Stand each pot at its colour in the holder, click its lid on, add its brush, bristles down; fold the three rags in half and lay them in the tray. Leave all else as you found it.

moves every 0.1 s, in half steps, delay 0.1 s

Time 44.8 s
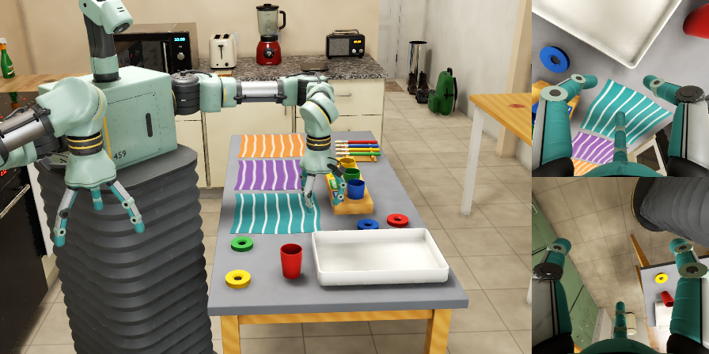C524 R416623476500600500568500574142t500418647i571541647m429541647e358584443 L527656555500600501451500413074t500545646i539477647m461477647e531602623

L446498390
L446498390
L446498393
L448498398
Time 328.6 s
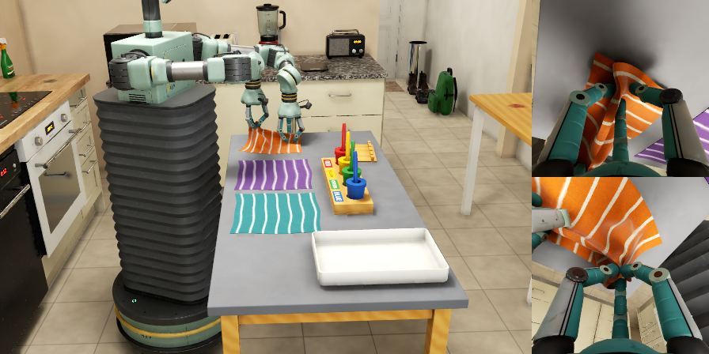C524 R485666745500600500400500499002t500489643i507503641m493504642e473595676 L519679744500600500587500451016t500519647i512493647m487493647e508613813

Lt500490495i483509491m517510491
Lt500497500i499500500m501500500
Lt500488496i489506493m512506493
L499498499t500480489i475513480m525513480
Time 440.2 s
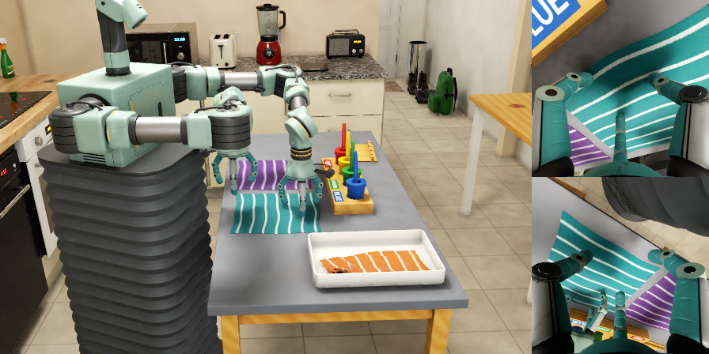C524 R473662604500600500499500600088t500448646i545526647m455526646e475597534 L522681603500600500502500400087t500552647i545474647m455474647e513605671

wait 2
Li499500500
Lt500494499i492504499m508504499
L499498499t500497500i497501500m503502500
Lt500493499i491506499m509505499
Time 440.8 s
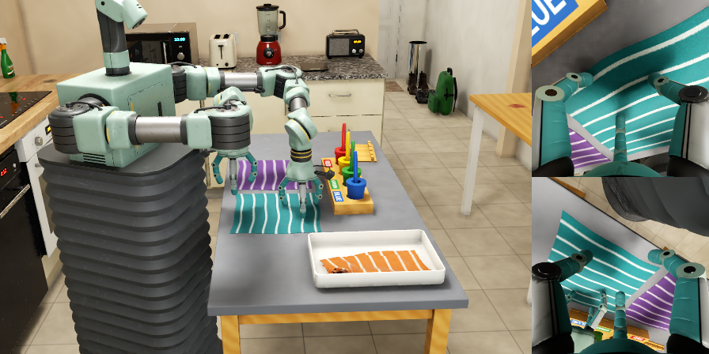C524 R473662604500600500499500600088t500448646i545526647m455526646e475597534 L522682603500600500501500400081t500549646i542476646m458476646e513605671

L500498497t500488499i486508498m514508498
Lt500497500i496502500m504502500
Lt500504501i505497501m495497501
hold
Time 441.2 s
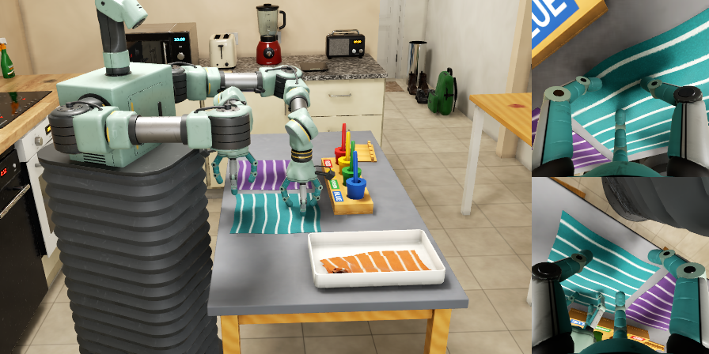C524 R473662604500600500499500600088t500448646i545526647m455526646e475597534 L522682603500600500502500400063t500542646i533481646m467481646e513605670

Lt500502500i506497501m495497501
L499498499t500499500i505498501
Lt500499500i501500501
Lt500494499i493504499m507504499
L500498497t500499500i499501500m501501500
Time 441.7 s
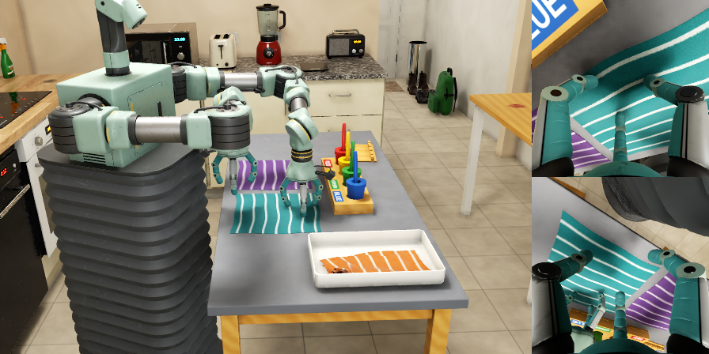C524 R473662604500600500499500600088t500448646i545526647m455526646e475597534 L522682603500600500502500400073t500545647i537478647m461478647e513605670

Lt500491499i488507498m512507498
Lt500499500i501500500m500500501
Lm499499500
L499498499t500501501i504498501m497498501
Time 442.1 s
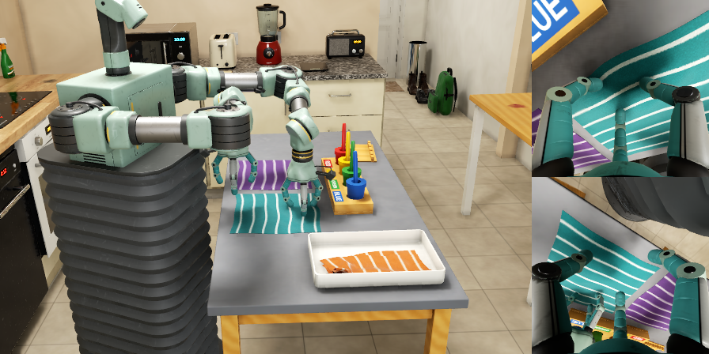C524 R473662604500600500499500600088t500448646i545526647m455526646e475597534 L522682603500600500502500400060t500539646i532481646m468481646e513605670

hold
Lt500497500i499501501m501501500
L499498499t500494499i493505499m508505499
Lt500499500i500501500m501501500
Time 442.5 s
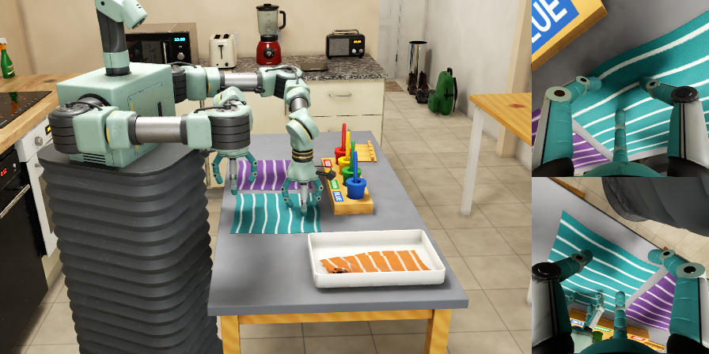C524 R473662604500600500499500600088t500448646i545526647m455526646e475597534 L523682603500600500502500400059t500537646i533481646m468481646e513605670

hold
L499498499
L499498499
Lm498499501
Li502499501
Lm498498500
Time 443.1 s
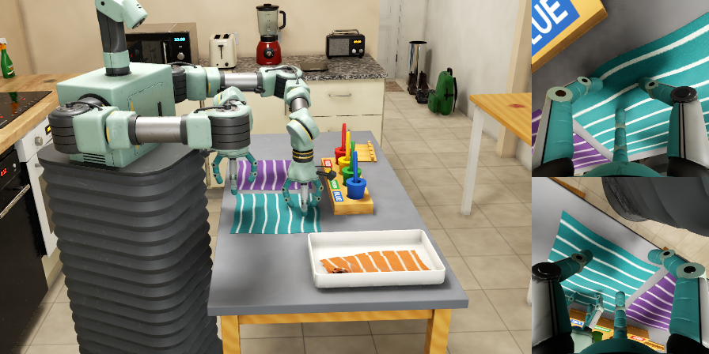C524 R473662604500600500499500600088t500448646i545526647m455526646e475597534 L523682602500600500501500400058t500538647i532481646m468482647e513605670

R496496498 L497496500t500508500i510495501m490494500
R493492498 L497494500t500516500i520490500m480489499
R493488498 L497490500t500523500i530484499m474485499
R492486500 L497488500t500525500i535480495m478487499
R490486498 L494486503t500527499i524486497m480489500
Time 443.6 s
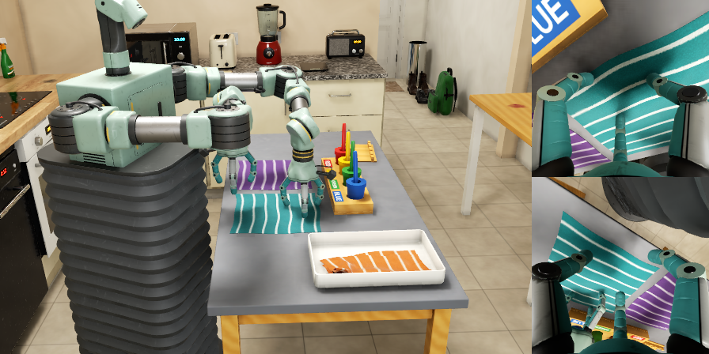C524 R473661604500600500499500600088t500448646i545526647m455526646e475596534 L523681602500600500502500400106t500558647i555469647m446469647e513604670

R489486499 L491486502t500518500i512493500m486492500
R489486499 L490490504i502499502
R490486498 L490492504t500505499i498501502
R490486498 L490496507t500502499
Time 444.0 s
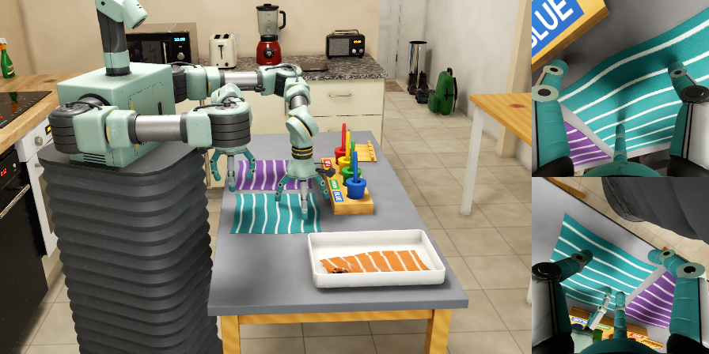C524 R472659604500600500499500600088t500448646i545526647m455526646e475595534 L522679603500600500502500400142t500581647i573458646m429459646e513604671

R490486498 L490496507t500501500
R492486500 L490498507
R492486500 L488498505
R492488500 L490498504
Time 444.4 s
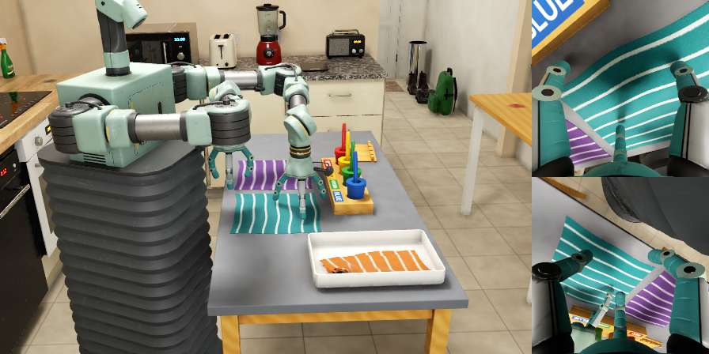C524 R471657604500600500499500600088t500448646i545526647m455526646e475594534 L521679604500600500501500400142t500582647i572459646m429459646e513604672

R492490500 L490498504
L491498505
L490498507
R496496498 L490496507
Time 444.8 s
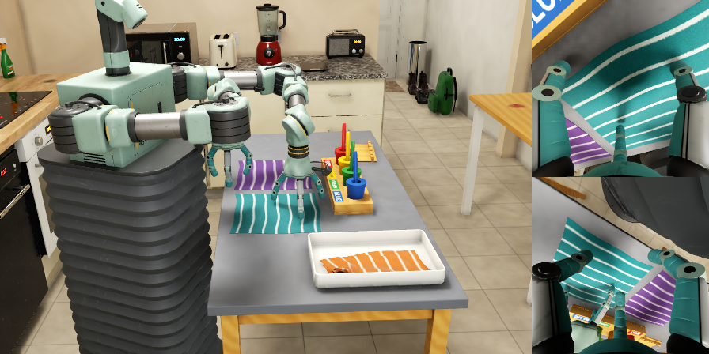C524 R470656604500600500499500600088t500448646i545526647m455526646e475593535 L520679605500600500502500400142t500582647i572459646m429459646e512604673

L488496505
L488496505
L490498507
L490498507
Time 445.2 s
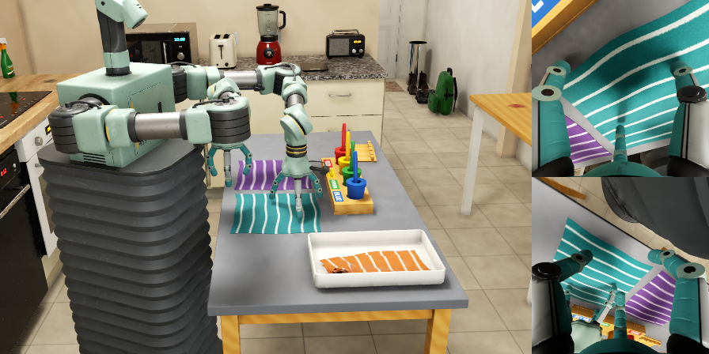C524 R470656604500600500499500600088t500448646i545526647m455526646e475593535 L518679606500600500501500400142t500582647i572459646m429459646e512604675

L491498505
L490496504
L490496504
L490496507
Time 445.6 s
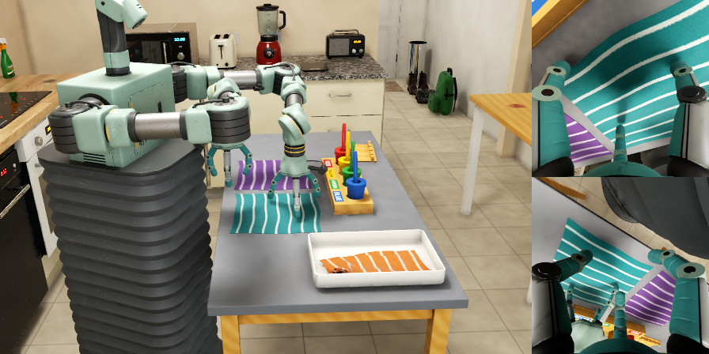C524 R470656604500600500499500600088t500448646i545526647m455526646e475593535 L517679607500600500501500400142t500582647i572459646m429459646e512604676

L490498507
L490498507
L490498504
L491498505
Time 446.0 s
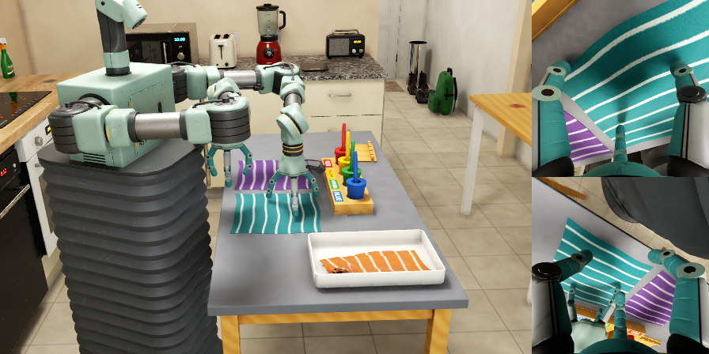C524 R470656604500600500499500600088t500448646i545526647m455526646e475593534 L516679609500600500501500400142t500582647i572459646m429459646e511604677

L493498504
hold
L494496500
L496500498
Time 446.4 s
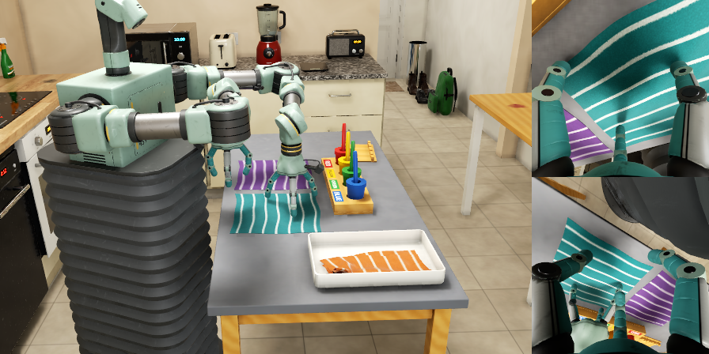C524 R470656604500600500499500600088t500448646i545526647m455526646e475593534 L515679609500600500502500400142t500582647i572459646m429459646e511604677

L496506498
L497510500
L497512500
L497508500
L499504499
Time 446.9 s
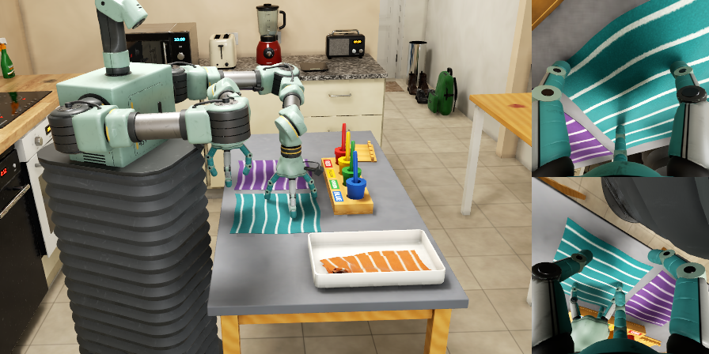C524 R470656604500600500499500600088t500448646i545526647m455526646e475593534 L515681609500600500501500400142t500582647i572459646m429459646e511605677

L499500499
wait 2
R499498499
hold
R500498497 L499500499i499500500
hold
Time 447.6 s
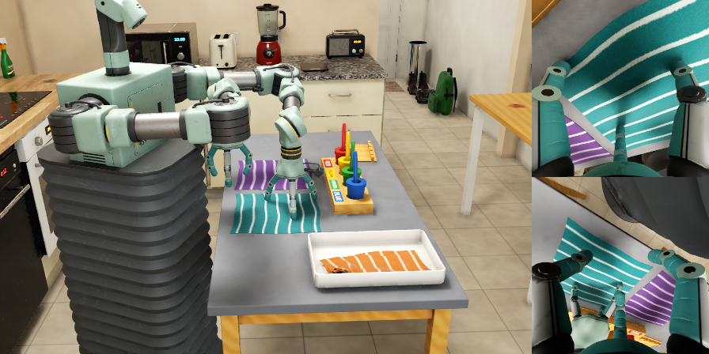C524 R470656604500600500499500600088t500448646i545526647m455526646e475593534 L515682609500600500501500400142t500582647i571459646m429459646e511605677

Lt500499499
Li499500501
hold
Li499501501
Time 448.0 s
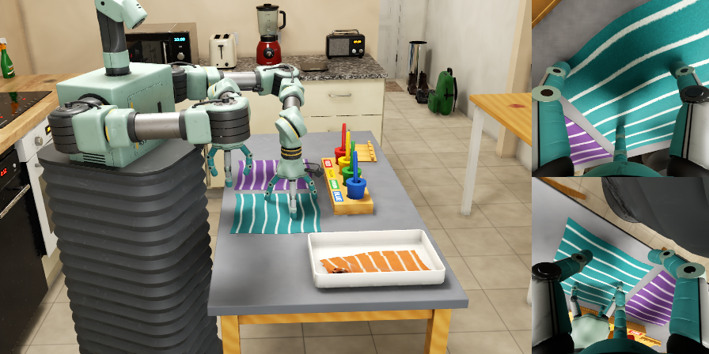C524 R470656604500600500499500600088t500448646i545526647m455526646e475593534 L515682609500600500501500400142t500581646i571458647m428459646e511605677

Lt500501501m501501501
L499500499t500493502i493505503m508505503
L500500494t500479505i474515507m527515507
L500500492t500465505i456526505m545526505
L501502489t500463502i450529500m549529500
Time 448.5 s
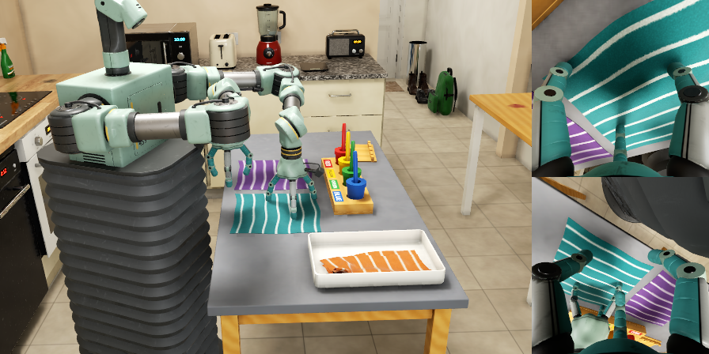C524 R470656604500600500499500600088t500448646i545526647m455526646e475593534 L515681609500600500502500400128t500571649i563463650m437463650e511605676

R499500499 L501508489t500472499i457525496m543525496
L501512489t500484496i467520492m534520492
L501512489t500484493i467520479m535521478
L498508489t500479490i480514485m517510486
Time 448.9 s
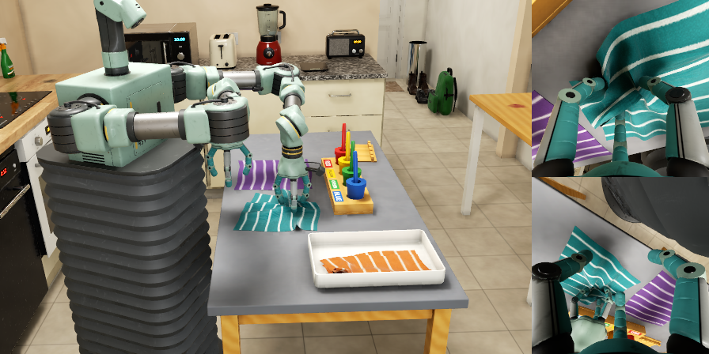C524 R470656604500600500499500600088t500448646i545526647m455526646e475593534 L516681608501600501502501400039t500536648i522486648m482489647e512605675

L498504491t500487493i495503493m502502494
L498498491t500513503i519488508m480487509
L498496491t500513505
L499496490t500521504i526485507m474484507
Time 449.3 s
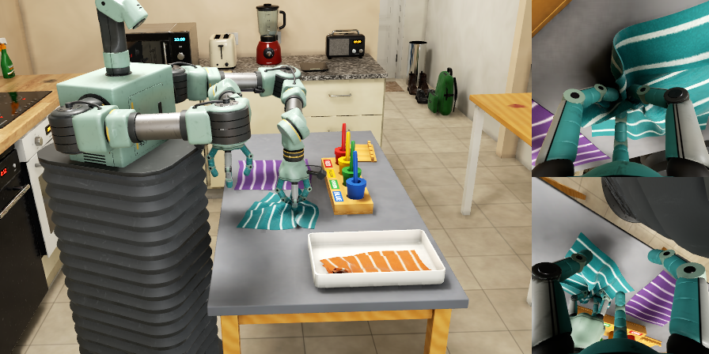C524 R470656604500600500499500600088t500448646i545526647m455526646e475593534 L516682606500600500502500400031t500528644i518490642m482490642e512606674

Lt500511502i511493502m489493502
L501500489t500518501i513492501m485491501
L499500490t500528499i523487500m475486500
L501500489t500531498i525486499m473485499
